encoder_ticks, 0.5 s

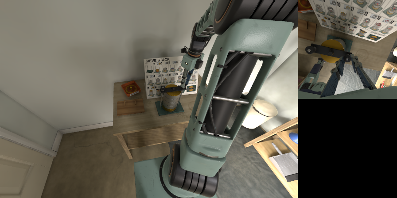R joints 25 20 2 101 -1 59 128, 464 -183 233, 0 0 -100, 49 -87 0, 26. Torso joints 340. Base. Head -10 50. Camera -4 122 692, 63 -11 -77, -17 -98 0
2328,2272,2073,3198,2038,2724,3507,26,340,0,0,2048,1935,2616

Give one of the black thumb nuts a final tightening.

2328,2264,2073,3190,2039,2739,3506,43,340,0,0,2048,1934,2616
